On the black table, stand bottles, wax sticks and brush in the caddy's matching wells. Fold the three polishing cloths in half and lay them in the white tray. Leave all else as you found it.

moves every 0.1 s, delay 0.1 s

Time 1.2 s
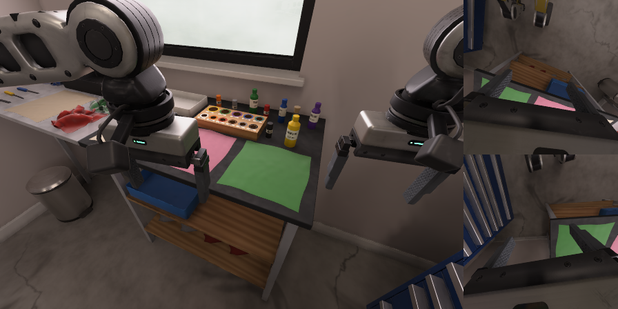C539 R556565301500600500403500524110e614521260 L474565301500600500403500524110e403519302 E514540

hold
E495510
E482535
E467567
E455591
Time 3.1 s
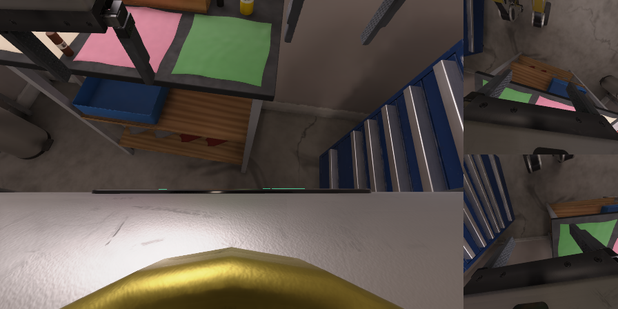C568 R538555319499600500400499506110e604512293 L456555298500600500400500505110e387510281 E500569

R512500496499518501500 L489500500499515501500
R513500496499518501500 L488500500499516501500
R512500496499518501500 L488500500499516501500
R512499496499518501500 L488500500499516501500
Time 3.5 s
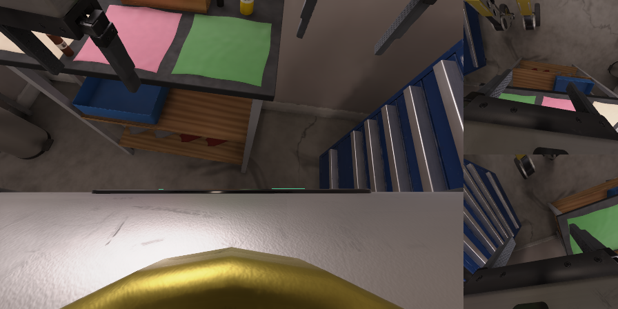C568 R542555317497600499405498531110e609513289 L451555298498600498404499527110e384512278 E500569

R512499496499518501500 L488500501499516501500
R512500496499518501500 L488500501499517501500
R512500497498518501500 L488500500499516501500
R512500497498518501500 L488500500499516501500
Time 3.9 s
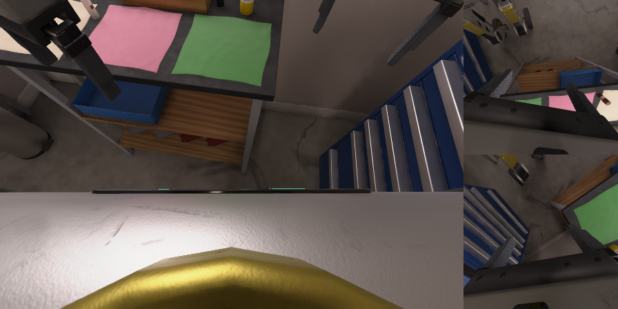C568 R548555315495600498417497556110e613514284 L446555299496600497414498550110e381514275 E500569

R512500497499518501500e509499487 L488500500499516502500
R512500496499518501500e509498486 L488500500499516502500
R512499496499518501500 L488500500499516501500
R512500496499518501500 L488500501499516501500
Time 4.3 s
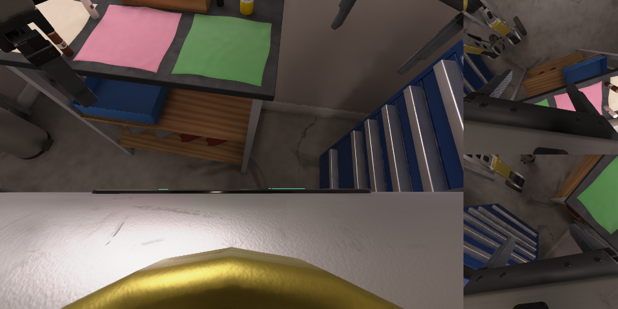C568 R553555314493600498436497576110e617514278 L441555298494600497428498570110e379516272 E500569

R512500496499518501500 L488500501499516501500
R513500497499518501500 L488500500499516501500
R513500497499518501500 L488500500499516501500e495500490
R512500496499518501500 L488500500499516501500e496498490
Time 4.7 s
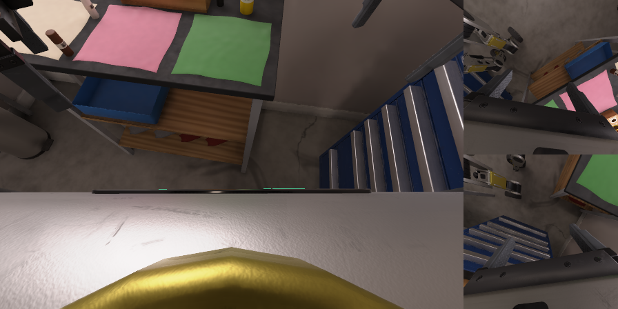C568 R558555312490600498459498591110e621515272 L435555299492600497448498585110e377517268 E500569

R512500496499518501500 L489500501499517501500e495502491
R513500496498518501500 L488500501499517501500e496502491
R513500496498518501500 L488500501499516501500e496503491
R513500496500518501500 L487500500500516502500
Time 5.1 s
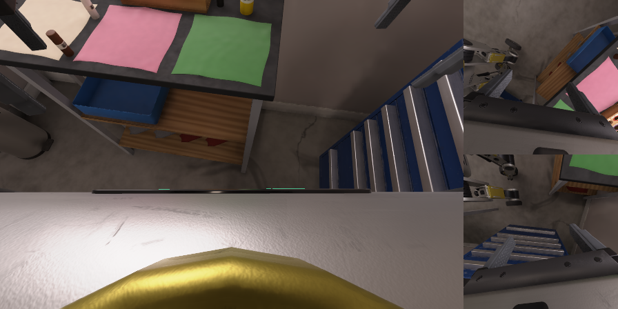C568 R564555311488599499485499599110e624517266 L430555299490600498471499596110e376518264 E500569

R512500497500518501500 L487500500500516502500
R512499497501518501500 L488500500499516501500
R512500497501518501500 L488500500499516501500
R512500497501518501500 L487500500500516502500
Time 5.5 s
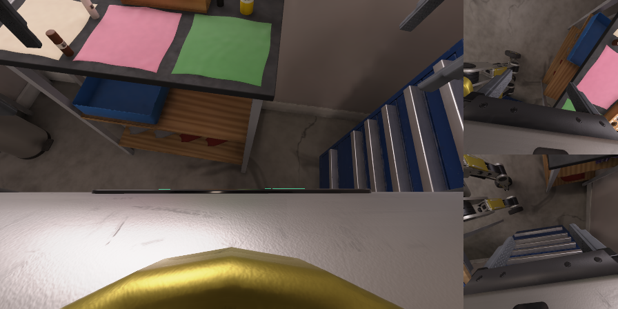C568 R569555309487599503513499599110e627518259 L425555299488599500495500600110e374519259 E500569

R512500497501518501500 L486500500501516502500
R512500497501517501500 L486500500501516501500
R512500496501518501500 L486500500501516501500
R513500496501518501500 L486500500501516501500
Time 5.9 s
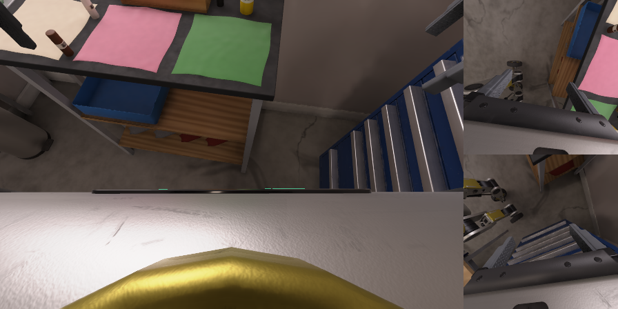C568 R575555308487599508539498592110e629520253 L419555299486599504519499598110e372521253 E500569

R513500497501518501500 L486500500502516502500
R513500497501518500500 L486500500502517502500
R513500496502518500500 L486500500501517502500
R513500496502518501500 L486500500501516501500
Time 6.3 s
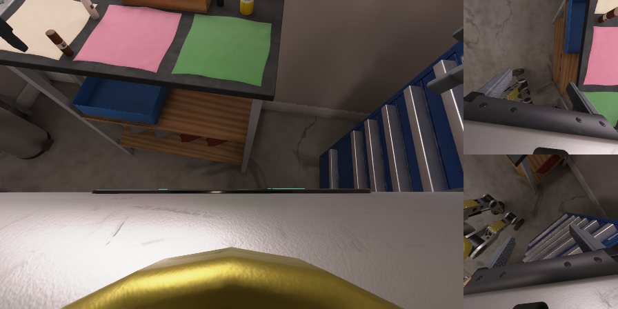C568 R580555307488598513563497578110e630522246 L412555299486599509543497590110e371522246 E500569

R513500496501518501500 L486500500501516501500
R513500496501518501500 L486499500501516502500
R513500497501518501500 L486499500501516502500
R513500497501518501500 L486500500501516501500
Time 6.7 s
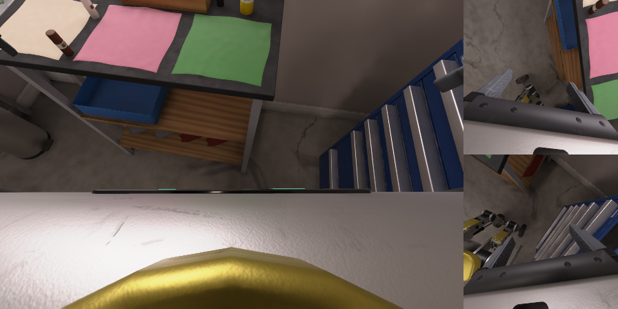C568 R586555305491598518582497558110e630524239 L406555299487598514563498577110e370524238 E500569

R513500496501518501500 L486500500501516501500
R514500495501518501500 L486500499501516501500
R514500496501518501500 L487500499501516502500
R513500496501518501500 L487500500501516502500
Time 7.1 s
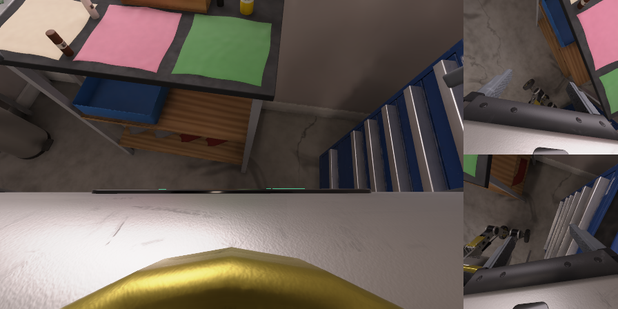C568 R592555303495597522594498533110e630526233 L400555299489598519580498560110e370525231 E500569

R513500496501518501500e498506490 L487500500501517501500e502506485
R514500496502518501500e498507491 L486500499501517501500e503507485
R514499496502517501500 L486500500502516501500
R512500496501516500500 L488500500501514502500
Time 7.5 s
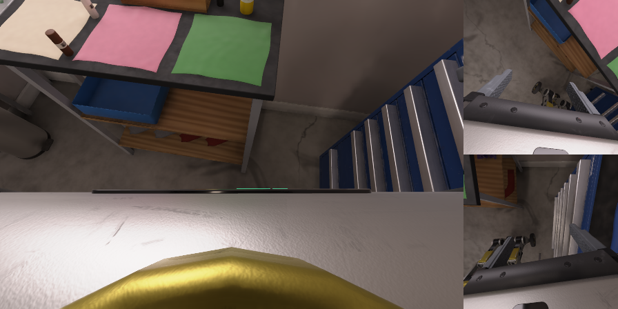C568 R598555301499597525600499506110e630528229 L394555298492597522593499538110e371527224 E500569

R510500497500514500500 L490500499501512502500
R507500498500510500500 L493500500501509501500
R505500499501506500500 L495500500500505500500
L498500500500502500500
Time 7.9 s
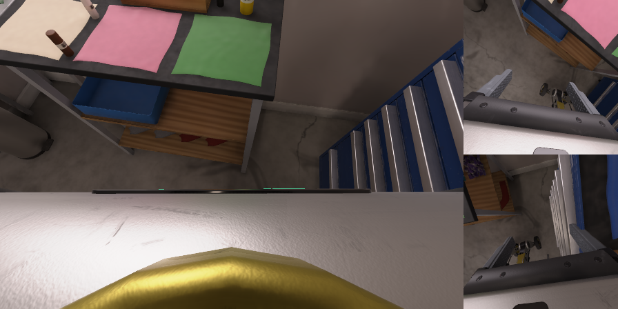C568 R602555300504597525599500486110e629529226 L390555298495597526598500520110e372528220 E500569

hold
hold
E505492
E518468
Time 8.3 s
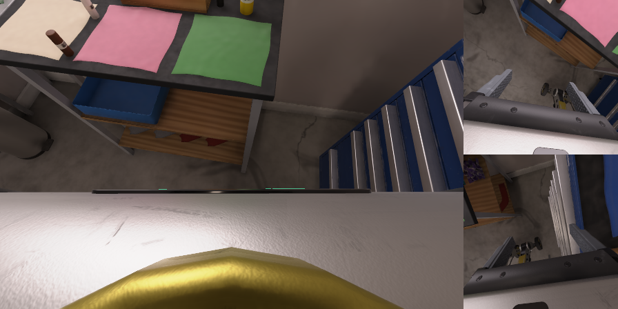C568 R603555300505596526599500483110e629529226 L389555298495597526598500518110e372528220 E500569

E536435
E551407
E558395
E553404
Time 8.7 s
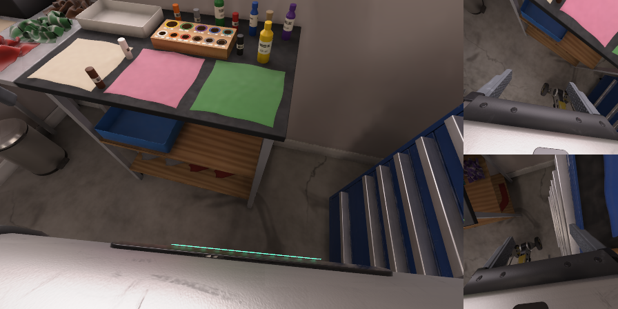C556 R610559284508596525596500472110e627533207 L398558308498597526600500506110e371532232 E507556

E537433
hold
hold
hold
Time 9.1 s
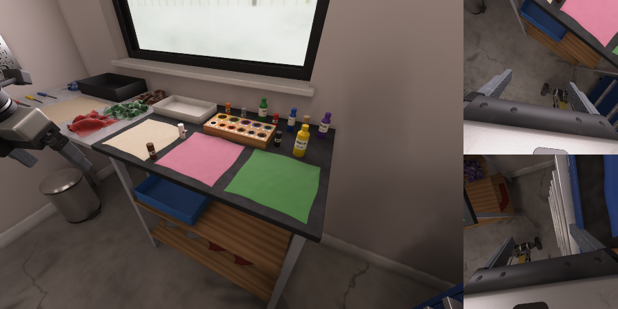C537 R618565260512596523589500455110e621540181 L414565322503597526599500488110e374538252 E518537

hold
hold
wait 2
B500500503
B500500510
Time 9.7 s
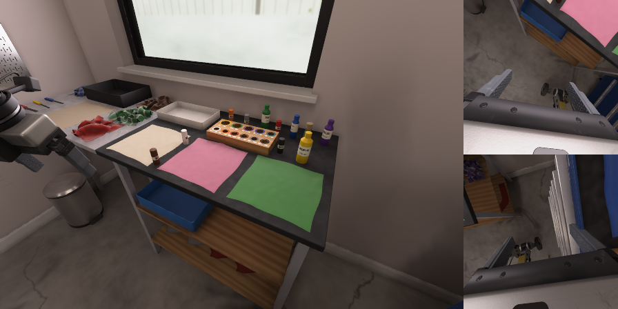C536 R618566259512596523589500454110e620540180 L415566323503597526599500487110e374539254 E518536

B500500519
B500500527
L499500500 B500500536
B500500544
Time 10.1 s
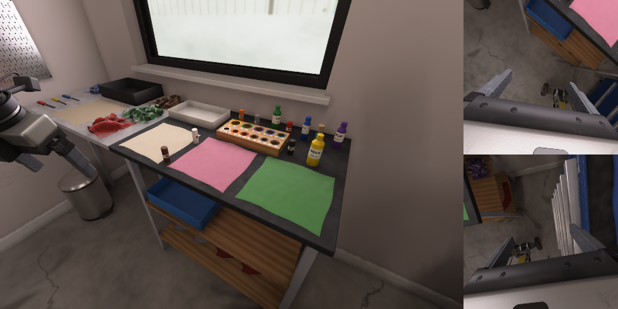C536 R618566259512596523589500454110e620540178 L415566323503597526599500487110e374539255 E518536

R499500501 L499500499 B500500552
B500500558
B500500564
B500500570
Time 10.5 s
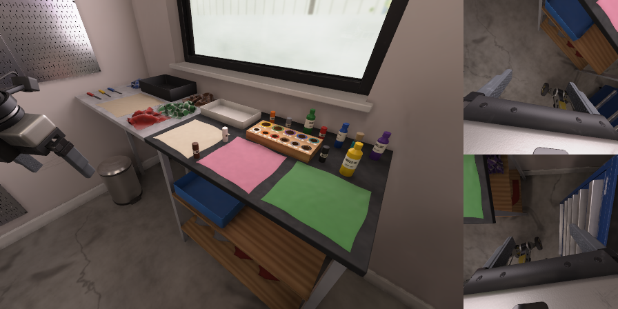C536 R618566259512596523589500454110e620540177 L414566322503597526599500487110e375539256 E518536

B500500574
L499500500 B500500577
B500500580
B500500582
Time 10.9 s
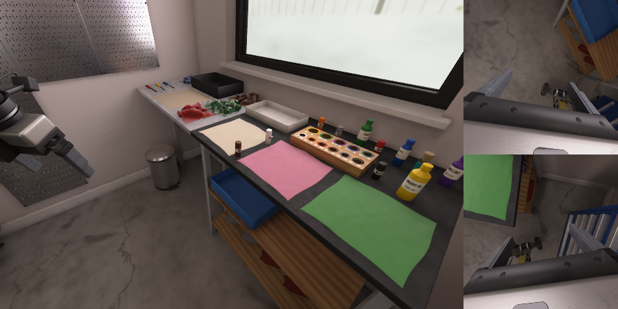C536 R618566259512597523589500454110e619540176 L414566322503597526599500487110e375539257 E518536

B500500582
B500500581
B500500579
B500500577
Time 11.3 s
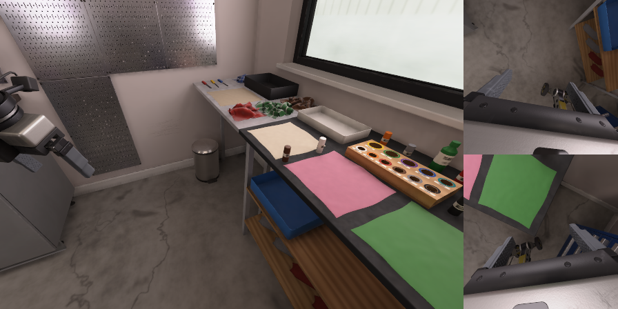C536 R618566259512597523589500454110e619540176 L414566322503596526599500487110e375539257 E518536

B500500574
B500500570
B500500564
B500500558
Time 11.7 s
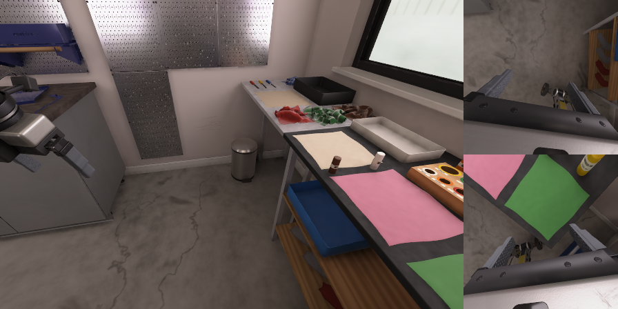C536 R618566259512597523589500454110e620540177 L414566322503596526599500487110e375539256 E518536

L501500500 B500500551
B500500544
R501500500500500501500 B500500536
B500500528
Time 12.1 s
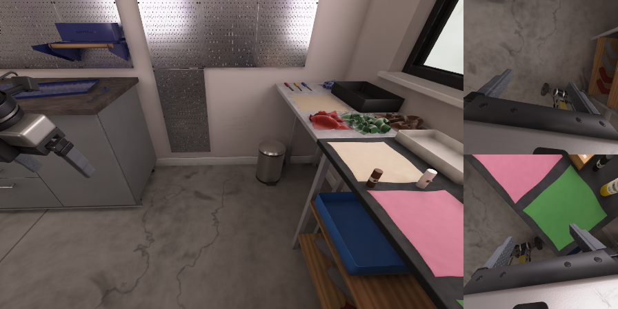C536 R618566259512597523589500454110e620540178 L414566322503596526599500487110e374539255 E518536

R500500499 B500500519
L501500501 B500500510
R500500499 B502500503
B509500500
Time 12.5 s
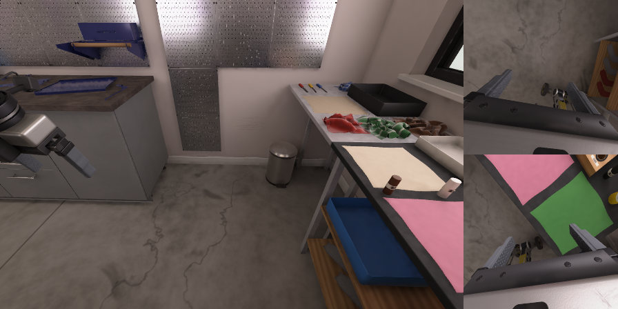C536 R618566259512597523589500454110e620540180 L415566323503597526599500487110e374539253 E518536

B519500500
B530500501
B539500501
B547500500
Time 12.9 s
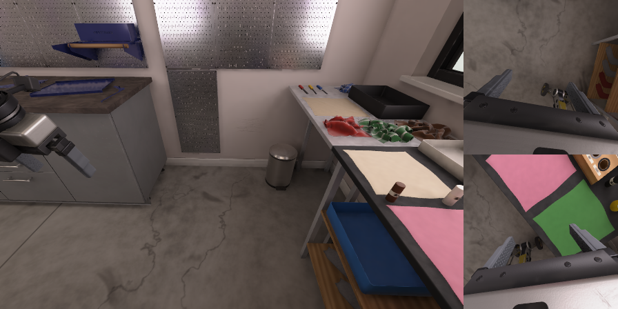C536 R618566258512597523589500454110e620540178 L415566323503596526599500487110e373539252 E518536

B554500500
B560500501
B564500501
B567500501
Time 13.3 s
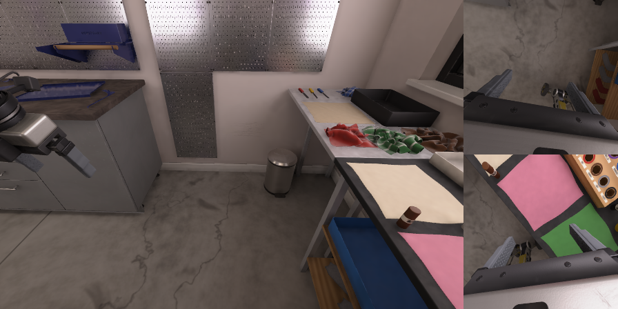C536 R618566258512597523589500454110e619540176 L415566323503597526599500487110e373539250 E518536

B568500501
B567500501
B565500501
B562500501
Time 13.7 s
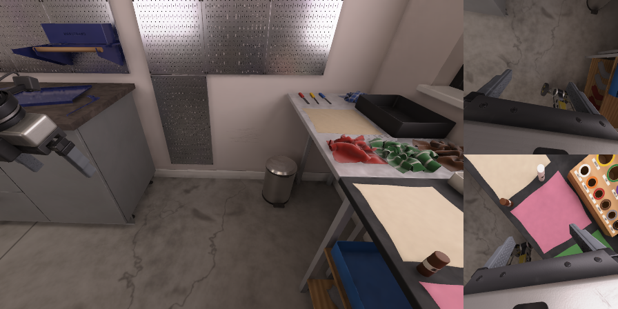C536 R618566258512597523589500454110e619540176 L414566323503597526599500487110e373539250 E518536

B557500500
B551500500
B543500500
B535500501
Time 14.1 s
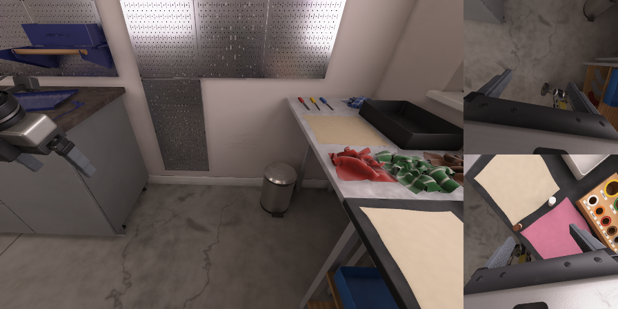C536 R618566258512597523589500454110e620540177 L414566323503597526599500487110e373539251 E518536

B525500501
B515500500
B506500498
B503500491
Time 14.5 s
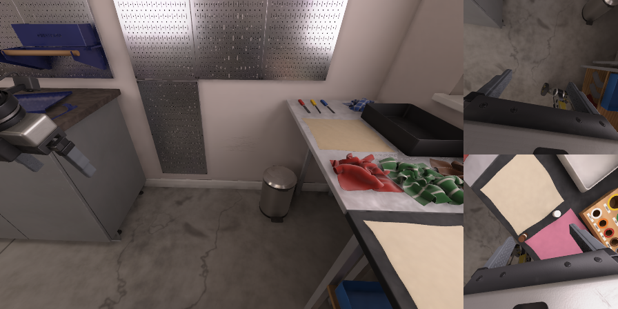C536 R618566258512597523589500454110e620540179 L414566322503597526599500487110e374539253 E518536

B505500477
R501500500 L501500501 B509500461
B512500447
R501500499 L501500501 B515499437
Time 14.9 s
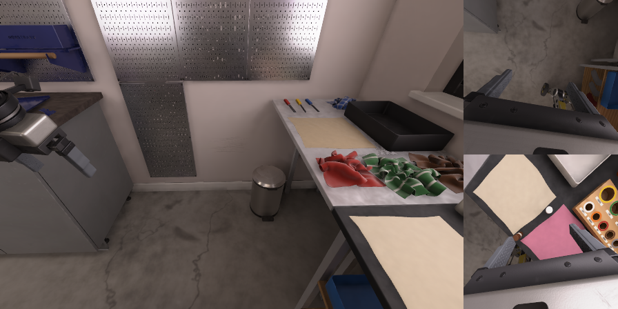C536 R618566258512597523589500454110e621540181 L415566323503597526599500487110e373539250 E518536

B516499431
L501500501 B516499430
L501500500500501500500 B516499431
B515499436
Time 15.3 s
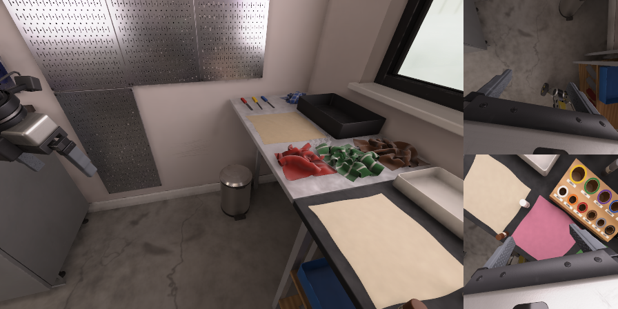C536 R618566258512597523589500454110e621540182 L415566323503597526599500487110e373539250 E518536

L500500500500500500500 B512499446
B509500458
L499500499 B506500472
R499500501 L499500499 B503500488
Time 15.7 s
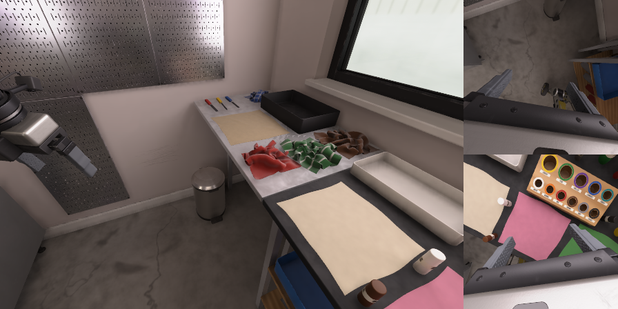C536 R618566258511597523589501454110e620540180 L415566323503597526599500487110e373539252 E518536

L499500499 B501500498
B500500499
B500500497
L500500500 B501500495
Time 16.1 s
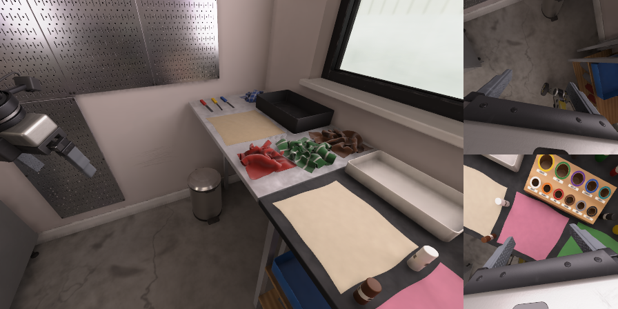C536 R618566258512597523589500454110e620540180 L415566323503597526599500487110e374539253 E518536

B502500493
B502500491
B502500490
B503500489
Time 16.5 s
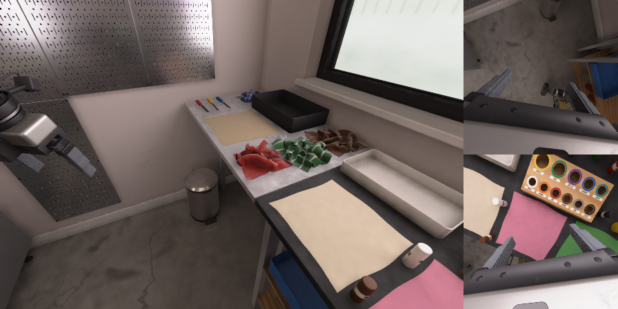C536 R618566258512597523589500454110e620540180 L415566323503597526599500487110e374539253 E518536

B503500488
B503500487
B503500487
B503500486
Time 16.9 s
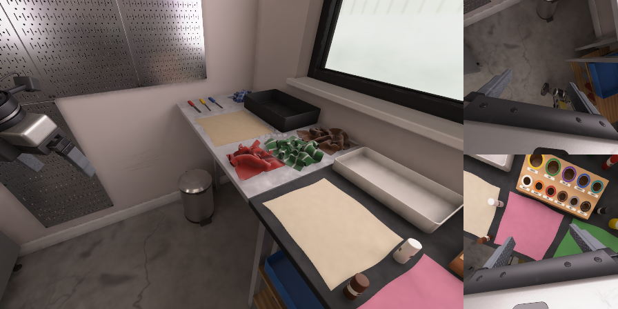C536 R618566258512597523589500454110e620540180 L415566323503597526599500487110e374539253 E518536

B503500484
B504500483
B504500483
B504500483
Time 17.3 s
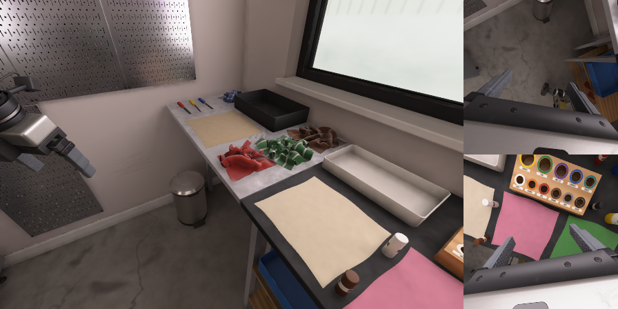C536 R618566258512597523589500454110e620540180 L415566323503597526599500487110e374539253 E518536

B504500483
B504500482
B504500482
B504500483
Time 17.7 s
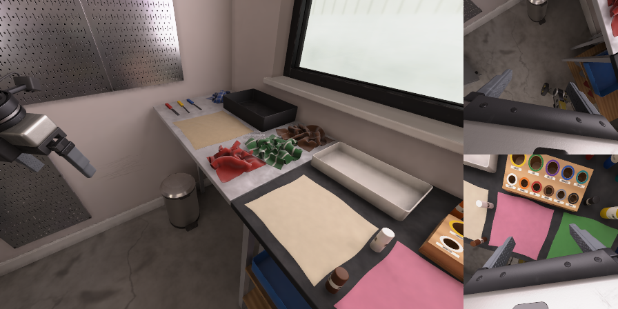C536 R618566258512597523589500454110e621540180 L415566323503597526599500487110e374539252 E518536

B504500483
B504500483
B504500484
B503500484
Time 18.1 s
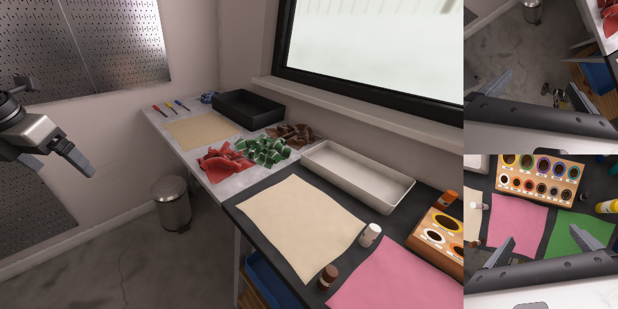C536 R618566258512597523589500454110e620540180 L415566323503597526599500487110e374539253 E518536

B503499485
B503499486
B503500487
B503501488
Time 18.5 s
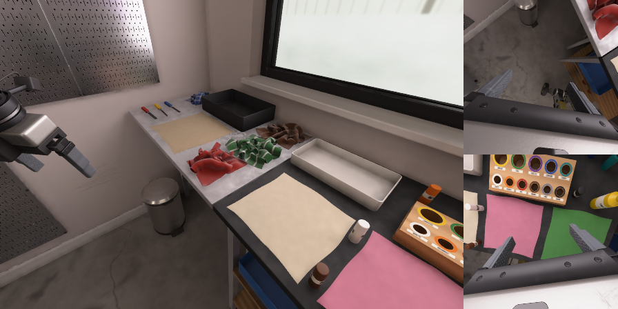C536 R618566258512597523589500454110e620540180 L414566323503597526599500487110e374539253 E518536

B503500490
B502500491
B502500492
B501500493
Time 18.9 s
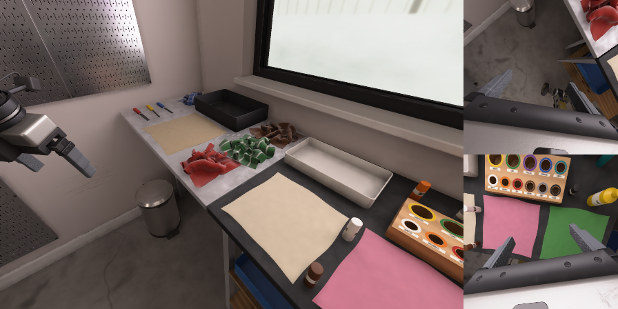C536 R618566258511597523589500454110e620540180 L414566323503597526599500487110e374539253 E518536

B501500495
B501500496
hold
hold
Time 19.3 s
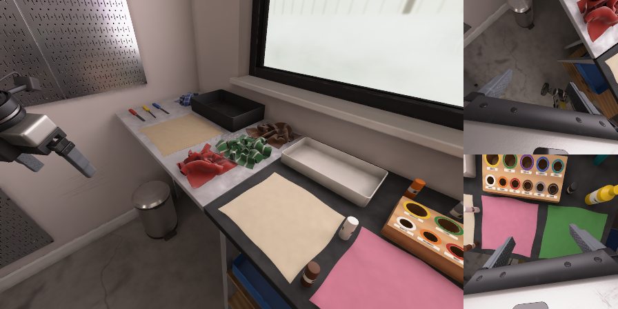C536 R618566258512597523589500454110e620540180 L415566323503597526599500487110e374539253 E518536

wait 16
E499500
E485505
E458515
E428525
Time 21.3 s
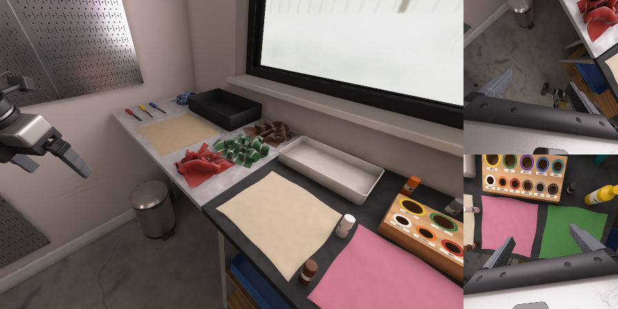C536 R617566262511597523590500457110e622540183 L412566320503597526599500490110e373539250 E516537

E411531
E414530
E440521
hold
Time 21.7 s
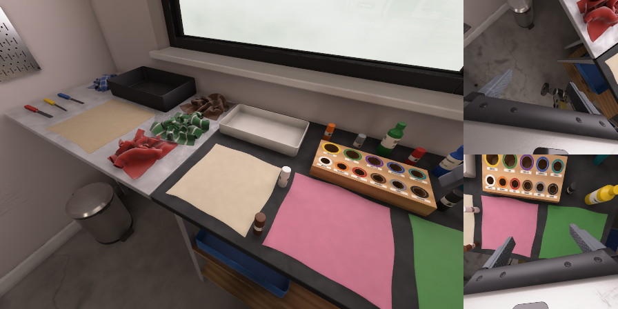C543 R598563301502597526600500490110e630537229 L385563285494597525597500524110e373536206 E496544

hold
hold
hold
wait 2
R502501502500502500460
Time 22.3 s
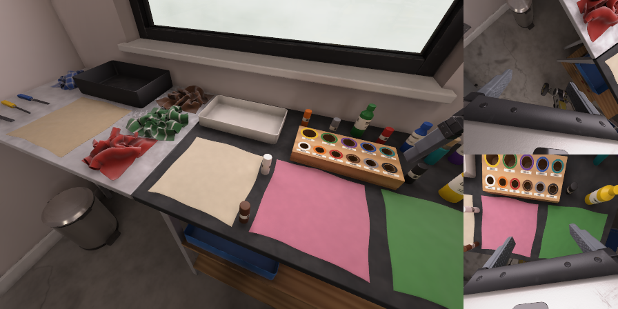C545 R593562308500597526600500497110e629536238 L382562277492597525595500531110e375535197 E492545

R505503504501504499460
R510507508502507499460
R515510511503510499479
R519512514504512498500
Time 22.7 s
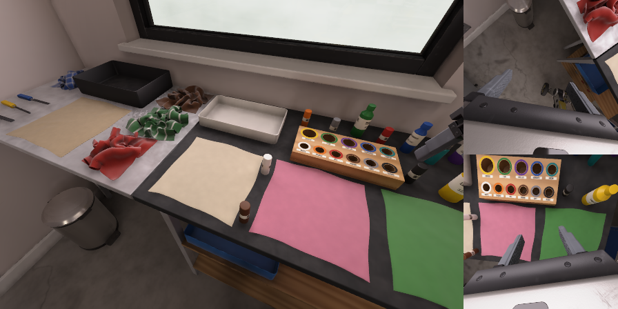C545 R596564311503596528599500489070e629536238 L382562277492597525595500531110e375535197 E492545

R521512516505514497500
R521513516505515498500
R521513516505515498500
R522513516505515497500
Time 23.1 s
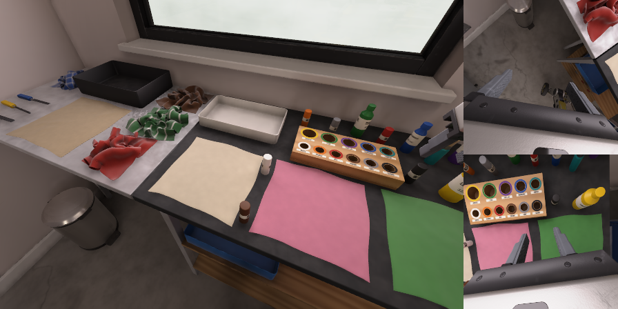C545 R605570317512594532595498469051e629536237 L382562277492597525595500531110e375535197 E492545

R521513516505515497500
R521513517505515498500
R522513516505515498500
R522513516505515498500
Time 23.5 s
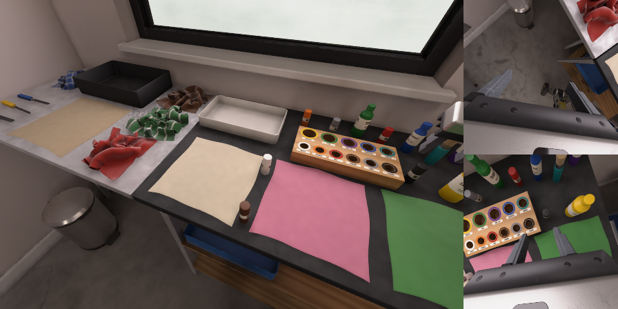C545 R614576325523591535585498448051e629535239 L382562277492597525595500531110e375535197 E492545

R521513515505515498500
R519511514504514498500
R516510512503511498500
R512507508503508498500
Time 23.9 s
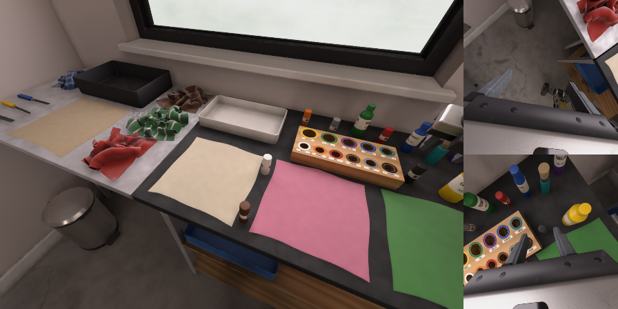C545 R623581331533588534572500431051e629534244 L382562277492597525595500531110e375535197 E492545

R507504504502505499500
R503501502
hold
R500500500500500499500
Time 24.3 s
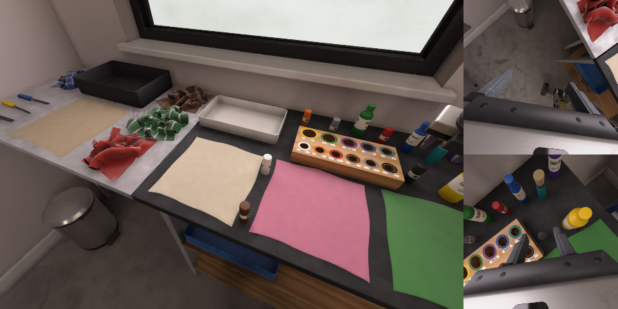C545 R626583333536587534568500426051e629534246 L382562277492597525595500531110e375535197 E492545

hold
R500500500500500500500
R500501500500500500490
R500503500
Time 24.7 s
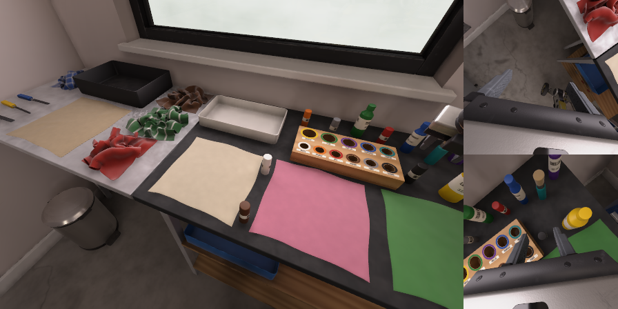C545 R626583333537587534567500426051e629534246 L382562277492597525595500531110e375535197 E492545

R499506501
R500512501
R500518501
R500523501
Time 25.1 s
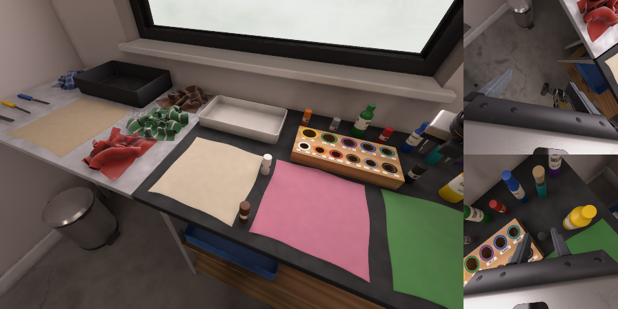C545 R626587333537586534567500426041e629534247 L382562277492597525595500531110e375535197 E492545

R500524502
R500523502
R500520502
R500515501
